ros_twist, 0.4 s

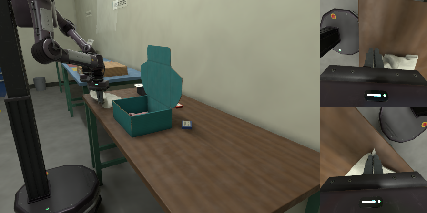R 306 -122 52, 3 0 -100, -76 65 -2, 3. L 303 143 51, 3 0 -100, 100 1 3, 3. Base. Camera 22 -1385 446, 45 83 -33, 88 -48 0

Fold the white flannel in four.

right_twist: {linear: {x: 0.038, y: 0.008, z: 0.111}, angular: {x: 0.00, y: -0.17, z: 0.05}}
right_gripper: {position: 0.000}
left_twist: {linear: {x: 0.040, y: -0.007, z: 0.112}, angular: {x: 0.00, y: -0.15, z: 0.03}}
left_gripper: {position: 0.001}
cmd_vel: {linear: {x: 0.000, y: 0.000}, angular: {z: 0.000}}
